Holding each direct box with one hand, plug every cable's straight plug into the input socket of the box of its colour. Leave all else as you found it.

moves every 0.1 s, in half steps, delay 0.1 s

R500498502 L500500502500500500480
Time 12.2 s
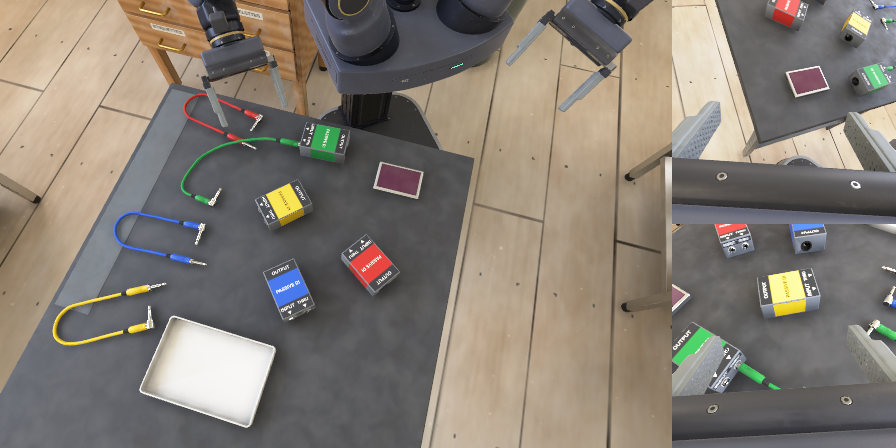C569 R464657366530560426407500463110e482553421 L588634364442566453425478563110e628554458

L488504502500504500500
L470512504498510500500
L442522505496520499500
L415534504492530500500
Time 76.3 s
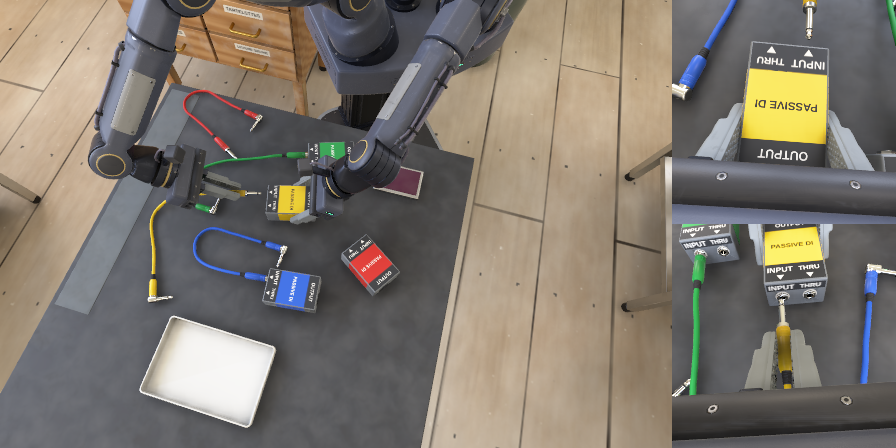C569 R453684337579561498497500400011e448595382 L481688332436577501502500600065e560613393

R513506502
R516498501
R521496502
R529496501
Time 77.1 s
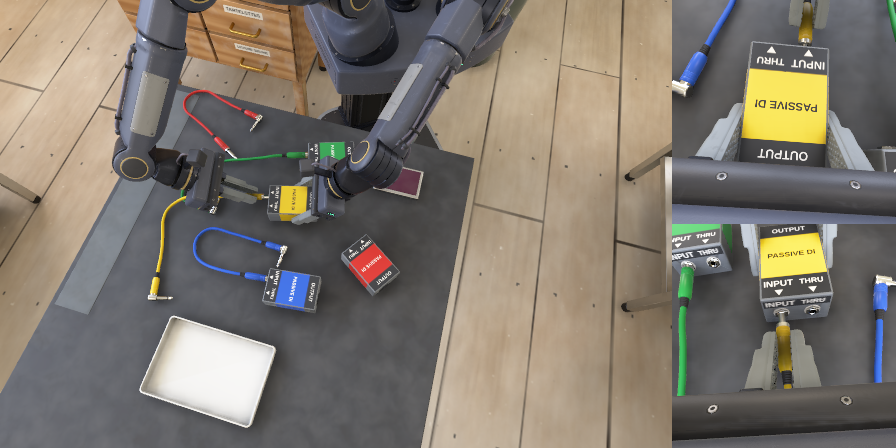C569 R462686337578563496495500400011e450592382 L483688332437577502503500600065e560613392

R537498501
R525498501
R523498502
R509498502 L487498506
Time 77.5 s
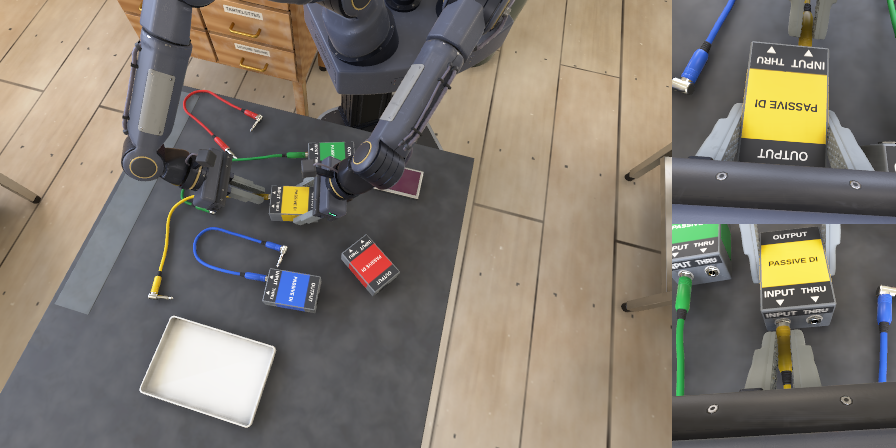C569 R464686336578563496495500400011e451591382 L483688332437578502503500600065e561613392

R496498503
R488498502
R486498503 L493498505500500502500
R490498502
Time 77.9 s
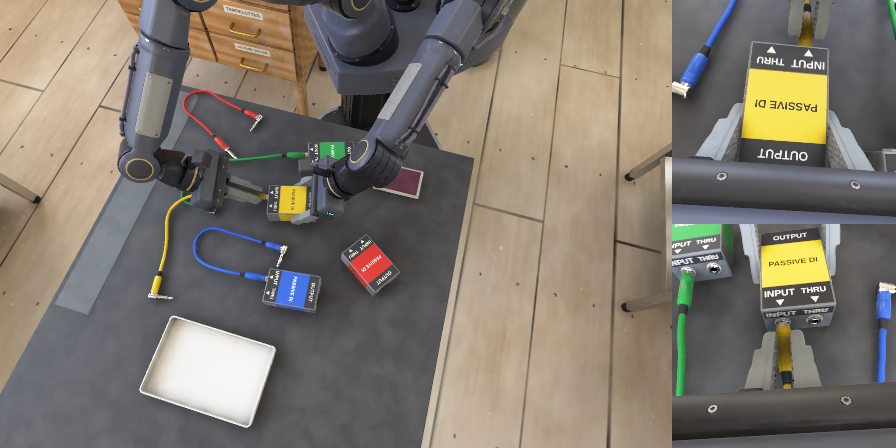C569 R463686336579561497497500400011e450592381 L481688332437577501502501600065e560613393

hold
hold
R494498503498502500523 L503498504500502500515
hold
hold
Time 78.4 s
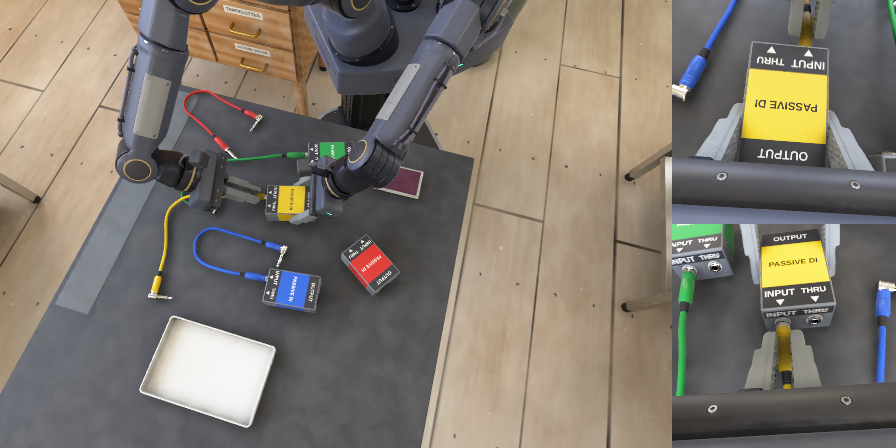C569 R462686337579561497496500400011e450593381 L481688332437577501502500600065e559614393

hold
hold
hold
R498490500 L503490504
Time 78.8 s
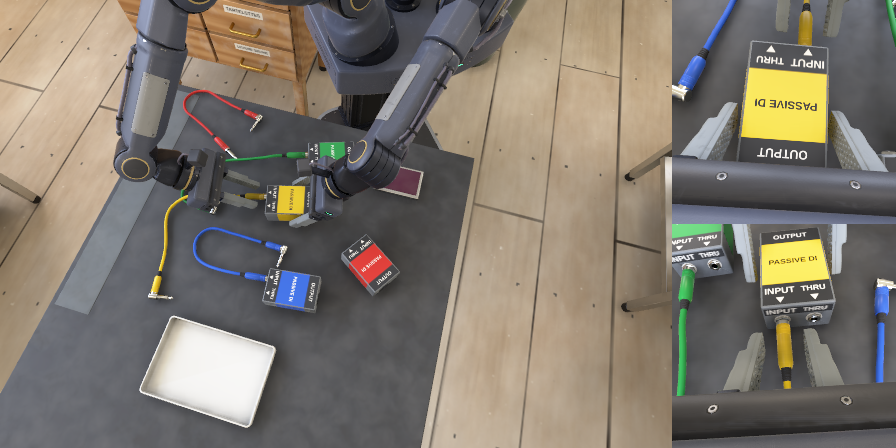C569 R461686337579561496496500400034e449593381 L481688332437577502503500600080e560614393

R494474501500498500500 L507474503
R494458499500500500500 L513450504
R497446494500506500500 L521430506
R517450483500516500500 L535428514501504504500
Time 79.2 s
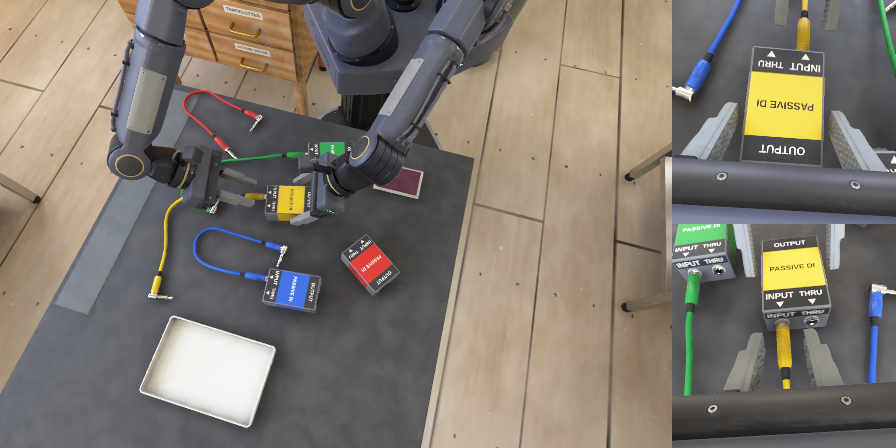C569 R460682336579561497496500400034e450591382 L482683333437577502503500600080e561610393

R549468468500524500500 L551450525501510506500
R575486457502530502500 L567476532501514508500
R585492454502536502500 L576488537501518508500
R587492455500536502500 L579494540502518510500
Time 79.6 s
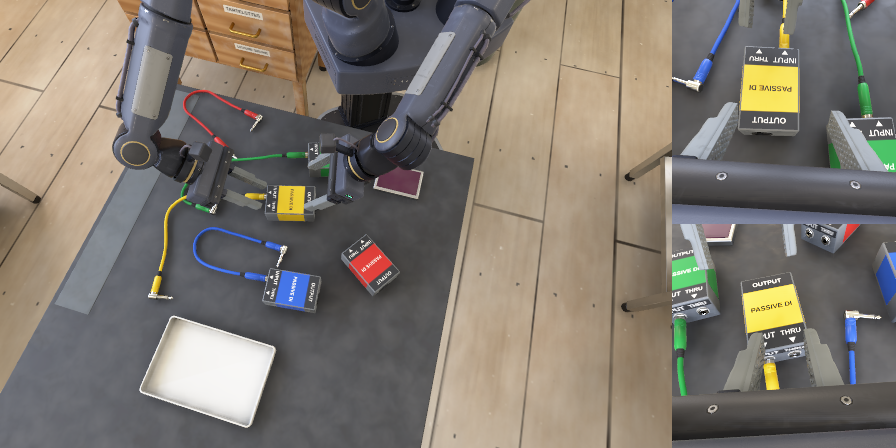C569 R471675329577562483478501402034e457581385 L494672337433574507510500600080e574595394

R587492455500536502500 L579496542504520509500
R587492453500536502500 L581496542504520509500
R587494453500538502500 L581496542504520509500
R585494456498536502500 L581496542502518510500
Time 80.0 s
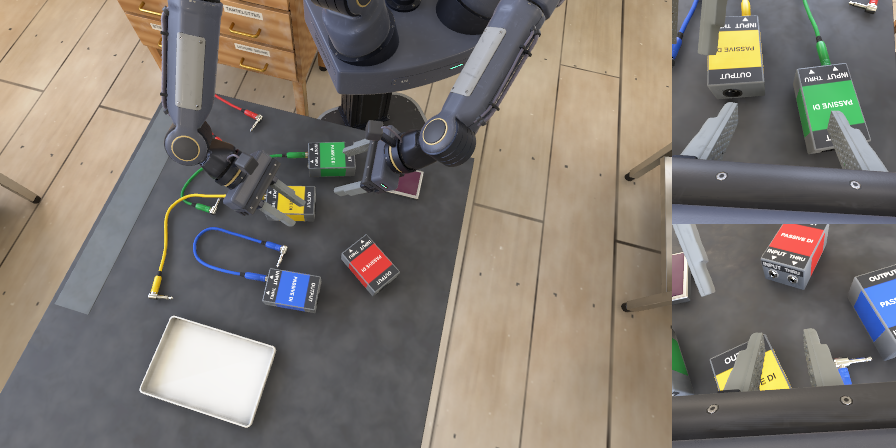C569 R486674320571562466456501410034e462576387 L508672344431570516522499598080e585591393

R587492453498538500500 L583496543501518508500
R583492456500536500500 L581496542503518507500
R585492456500536502500 L579496542504520509500
R572494462500530502500 L570496536503516507500
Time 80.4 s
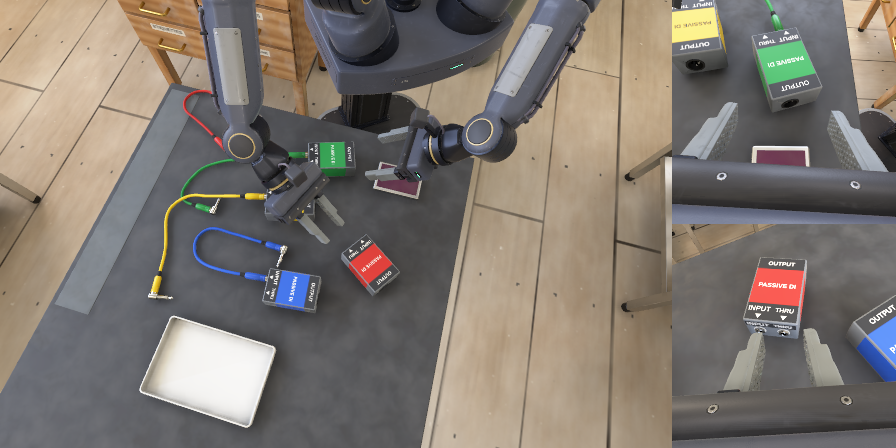C569 R504673310559563449435501424034e466573386 L524671353429565526534500594080e598587393

R554496474500524502500 L552496527501512506500
R530496486500514500500 L530498517501508504500e511498502
R513496495
hold
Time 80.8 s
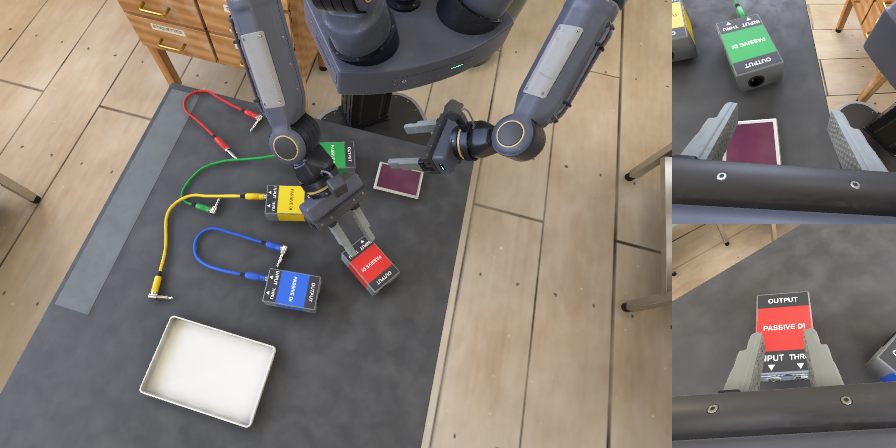C569 R515672304549564441423501437034e468573384 L535671358428561533542501591080e606586394

L501498504
hold
hold
R502502502498500502540
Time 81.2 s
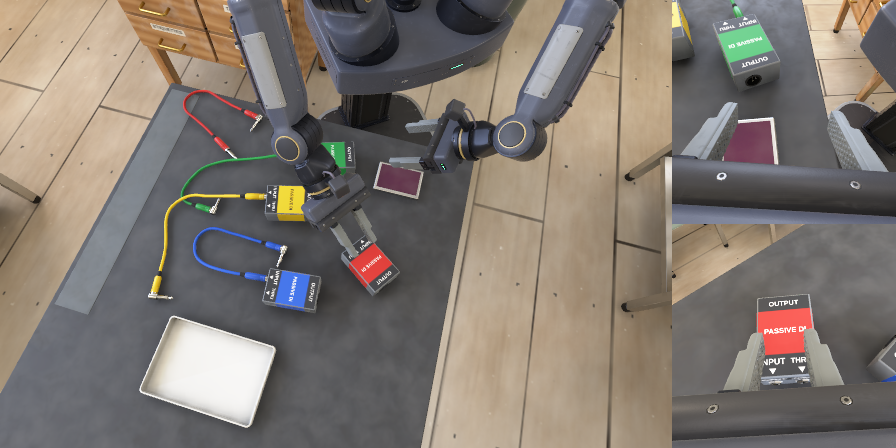C569 R516672304549564440422501437034e468573384 L536671358428561534543500590080e606586394

R502508502500500502540
R502514502500500500540
R502518502500502500540
R504524499500502502540
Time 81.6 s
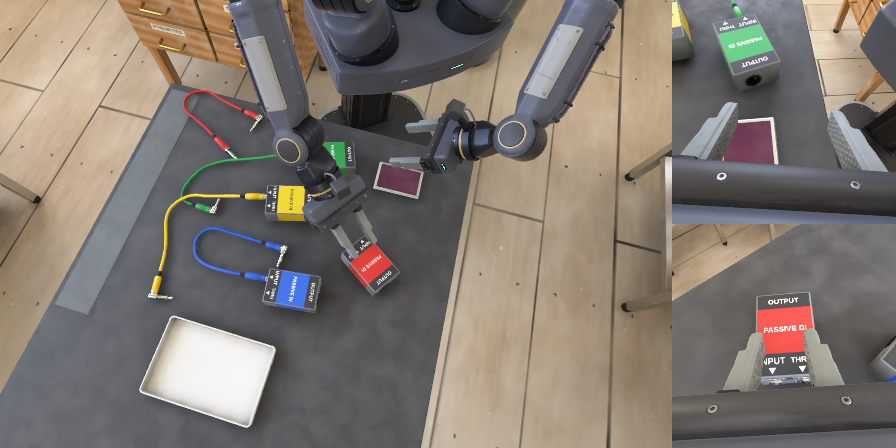C569 R516674304549564440422500437041e468574383 L536671358428561534543500590080e606586394

R506530497500500502535
R507544495
R507554495
R506546497
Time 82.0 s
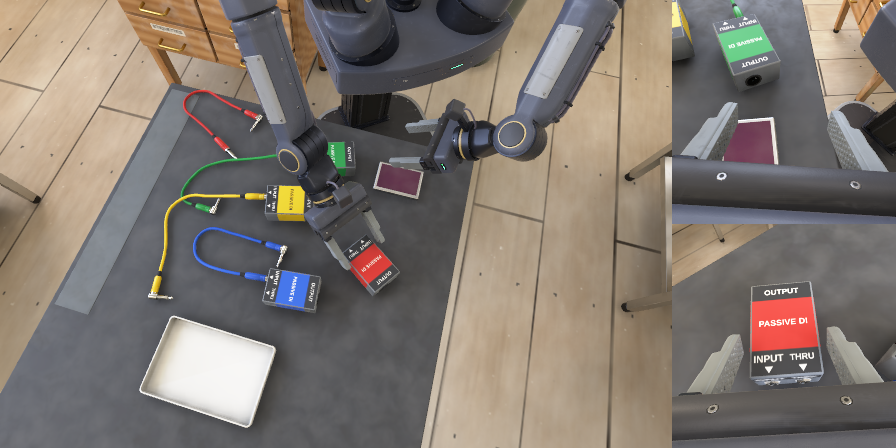C569 R517681303548564440422500437079e467579378 L536671358428561533543500590080e605586394

R504526499
R500508502
hold
hold
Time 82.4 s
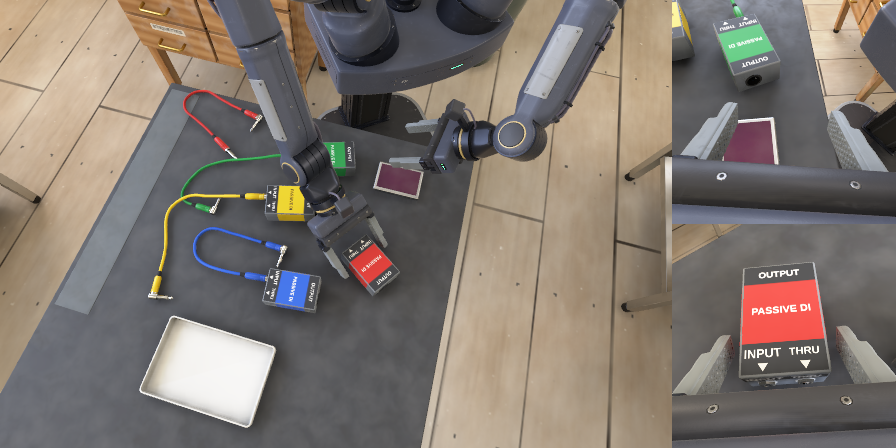C569 R517688302548564440422500437090e468583373 L536671358428561534543500590080e606586394

hold
R502498502500500500460 L502500502500500500508
R502498502500500500460
R502498502500500500460
hold
R500498502498500500460
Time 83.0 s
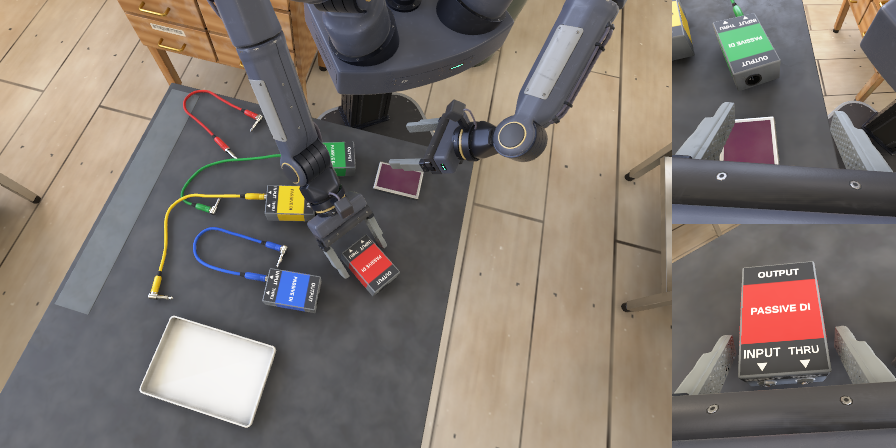C569 R517688302548564440422500437081e468583373 L536671358429561534543500590088e606586394

R500498502498500500460
R500498502500500500490
R500498502500500500490
R500490502498500500490 L500488502
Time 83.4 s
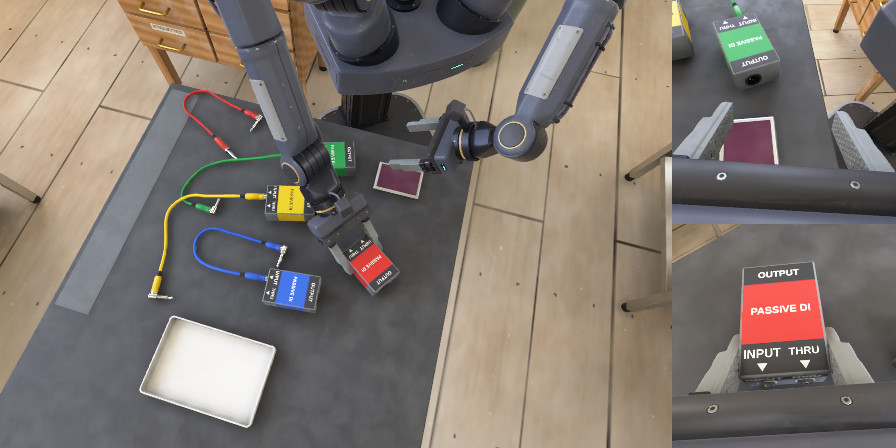C569 R517688302548564440422500437065e468583373 L536671358429561534543500590088e606586394

R501476504 L498470500
R501452506 L495444497
R500432510500498500500 L493416493
R494434523500494500500 L492398489
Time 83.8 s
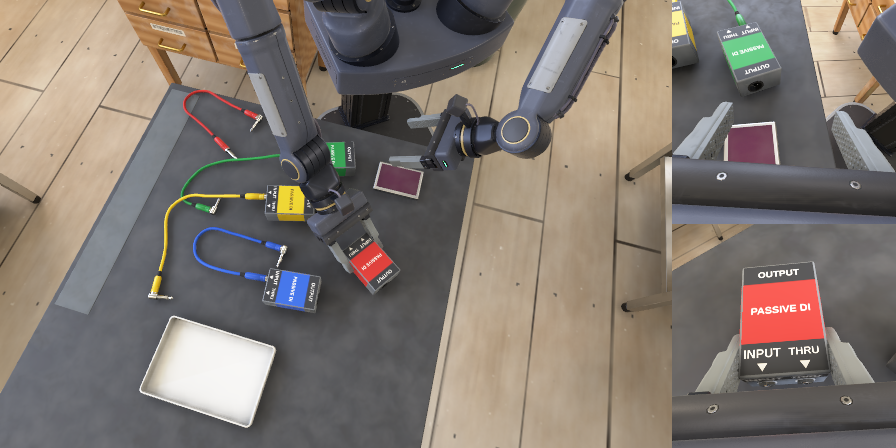C569 R517684302548564440422499437065e468580376 L535665358429561534543500590088e605584396

R488454545500486500500 L489390486
R482476564500482498500 L486392480
R478490577500478498500 L481394473
R477496582500476498500 L475422464
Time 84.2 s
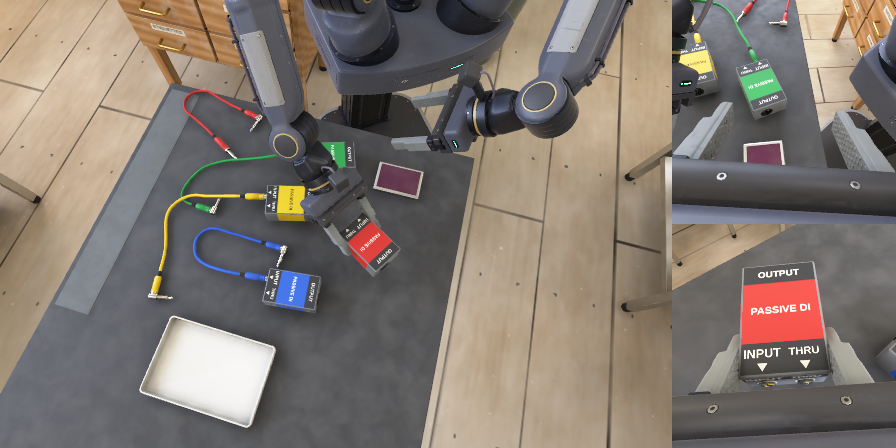C569 R515674310552565444427500431065e467573386 L533644354429562533543500590088e604577401

R477496582500476500500 L467462455500500500500
R477496582500476500500 L467514451
R475496584500476500500 L470562459
R477496582500476500500 L478594470
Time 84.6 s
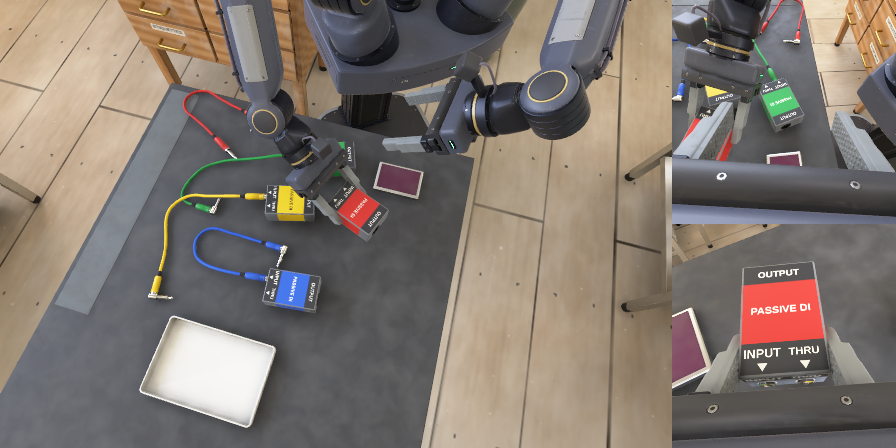C569 R510673326561565454440500420065e466568393 L527635345429562534543500590088e597582397

R477496584498476500500 L483608477
R479496573498478498500 L488610482
R484498556500484498500 L492610487
R492496532500490500500 L486598492
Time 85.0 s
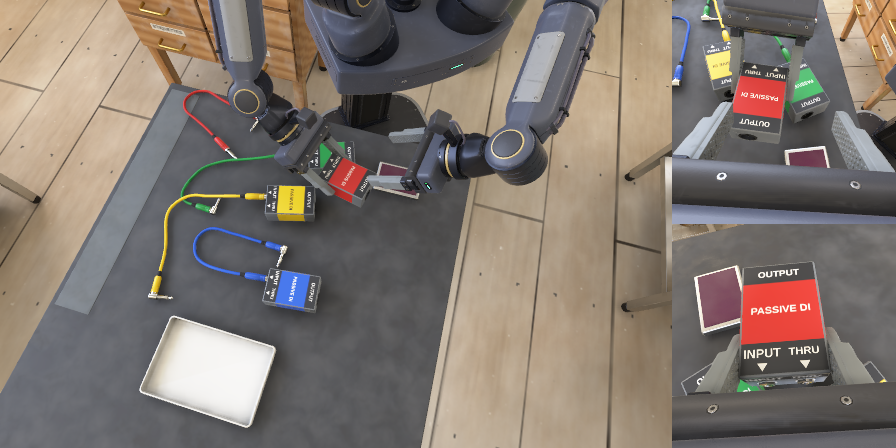C569 R505673342567565464453499412065e467565399 L523656340429562534543500590088e593595389

L478578500
R501496506 L464550513
R500498502500500498500 L453522521
L452506525
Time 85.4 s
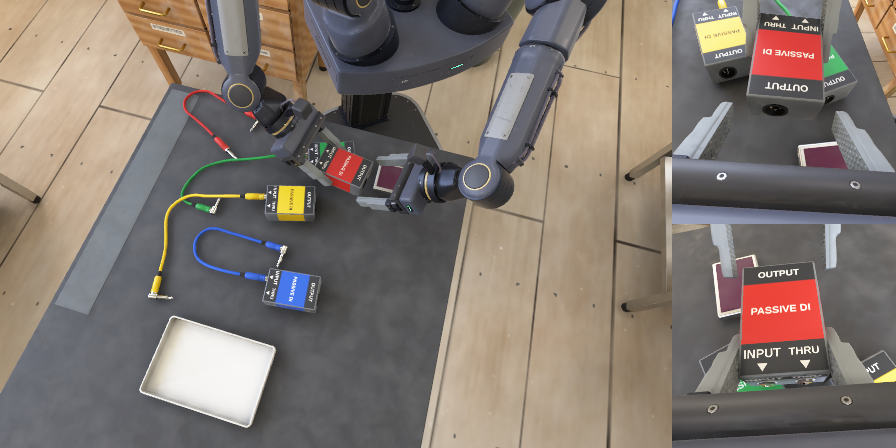C569 R504673346569565467457500410065e467565400 L518673339429561534543500590088e590605385

L463500521
L478498514
L491496508
hold
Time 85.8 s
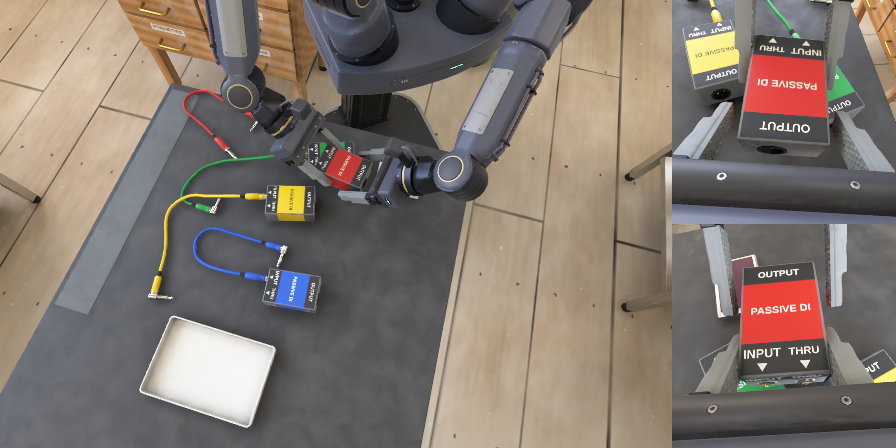C569 R503673346569565467457500410065e467565400 L510674343429562534543500590088e586604386

hold
hold
L500498502500500500460
L500498502500500500460
L501498504500500500460
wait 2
